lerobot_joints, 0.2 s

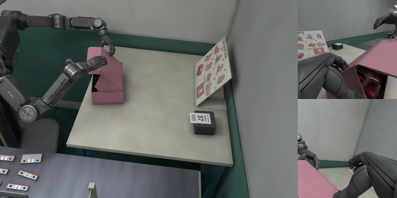R joints 40 37 -17 106 71 -55 13, 588 -141 1079, 26 64 -72, 79 29 54, 68, tips 13 -1 104, 18 79 105, 3 79 105, -10 80 103, -23 79 90. L joints 66 32 -55 66 110 -60 -9, 625 83 986, -28 -62 -73, -80 57 -18, 64, tips 12 -1 104, 17 -78 105, 3 -78 105, -11 -78 102, -23 -79 90. Torso joints 693. Base. Camera 659 -1371 2045, 13 69 -71, 99 -13 6
{"right_j1.pos": 40.2, "right_j2.pos": 37.4, "right_j3.pos": -17.3, "right_j4.pos": 106.2, "right_j5.pos": 71.5, "right_j6.pos": -54.9, "right_j7.pos": 12.7, "right_grip.pos": 85, "right_thumb_x.pos": 12.6, "right_thumb_y.pos": -1.5, "right_thumb_z.pos": 104.2, "right_index_x.pos": 17.6, "right_index_y.pos": 79.5, "right_index_z.pos": 105.5, "right_middle_x.pos": 3.3, "right_middle_y.pos": 79.4, "right_middle_z.pos": 105.2, "right_ring_x.pos": -10.3, "right_ring_y.pos": 79.6, "right_ring_z.pos": 102.5, "right_little_x.pos": -22.7, "right_little_y.pos": 78.7, "right_little_z.pos": 90.3, "left_j1.pos": 65.5, "left_j2.pos": 31.9, "left_j3.pos": -54.6, "left_j4.pos": 65.7, "left_j5.pos": 110.4, "left_j6.pos": -60.0, "left_j7.pos": -8.9, "left_grip.pos": 80, "left_thumb_x.pos": 12.3, "left_thumb_y.pos": -1.1, "left_thumb_z.pos": 104.2, "left_index_x.pos": 17.2, "left_index_y.pos": -77.6, "left_index_z.pos": 105.1, "left_middle_x.pos": 3.3, "left_middle_y.pos": -78.4, "left_middle_z.pos": 105.4, "left_ring_x.pos": -11.0, "left_ring_y.pos": -78.3, "left_ring_z.pos": 102.1, "left_little_x.pos": -23.0, "left_little_y.pos": -78.9, "left_little_z.pos": 90.2, "t1.pos": 692.8, "forward.pos": 0.0, "left.pos": 0.0, "turn_left.pos": 0.0}

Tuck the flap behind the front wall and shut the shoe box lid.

{"right_j1.pos": 46.8, "right_j2.pos": 33.6, "right_j3.pos": -27.0, "right_j4.pos": 111.9, "right_j5.pos": 53.3, "right_j6.pos": -61.9, "right_j7.pos": 22.9, "right_grip.pos": 86, "right_thumb_x.pos": 12.4, "right_thumb_y.pos": -1.5, "right_thumb_z.pos": 104.2, "right_index_x.pos": 17.5, "right_index_y.pos": 79.7, "right_index_z.pos": 105.4, "right_middle_x.pos": 3.3, "right_middle_y.pos": 79.5, "right_middle_z.pos": 105.2, "right_ring_x.pos": -10.2, "right_ring_y.pos": 79.8, "right_ring_z.pos": 102.5, "right_little_x.pos": -23.1, "right_little_y.pos": 80.5, "right_little_z.pos": 89.4, "left_j1.pos": 65.6, "left_j2.pos": 31.8, "left_j3.pos": -54.7, "left_j4.pos": 65.6, "left_j5.pos": 110.3, "left_j6.pos": -60.1, "left_j7.pos": -8.8, "left_grip.pos": 79, "left_thumb_x.pos": 12.2, "left_thumb_y.pos": -1.0, "left_thumb_z.pos": 104.1, "left_index_x.pos": 17.2, "left_index_y.pos": -77.4, "left_index_z.pos": 105.1, "left_middle_x.pos": 3.4, "left_middle_y.pos": -77.1, "left_middle_z.pos": 105.8, "left_ring_x.pos": -11.0, "left_ring_y.pos": -78.4, "left_ring_z.pos": 102.0, "left_little_x.pos": -23.7, "left_little_y.pos": -79.3, "left_little_z.pos": 89.8, "t1.pos": 692.8, "forward.pos": 0.1, "left.pos": -0.1, "turn_left.pos": 0.0}
